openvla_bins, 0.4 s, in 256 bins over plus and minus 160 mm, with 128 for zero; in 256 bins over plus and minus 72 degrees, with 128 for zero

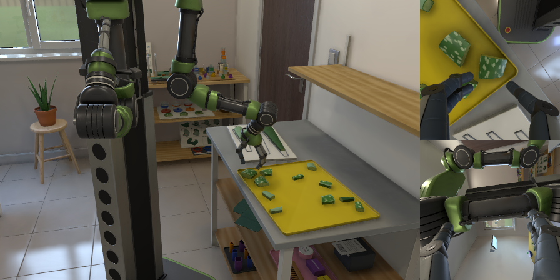R -250 -215 905, -10 -52 85, -6 85 52, 126, tips 0 -75 146, 12 74 147, -12 74 147. L 171 95 1504, 5 92 38, -83 -17 53, 57, tips 0 38 146, 12 -37 147, -12 -37 146. Base. Camera 1530, 0 -92 -39

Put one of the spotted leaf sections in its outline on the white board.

128 128 128 128 128 128 255 128 128 128 128 128 128 128 128 128 124 131 122 128 130 129 117 128 128 128 128 128 128 128 128 128 128 128 128
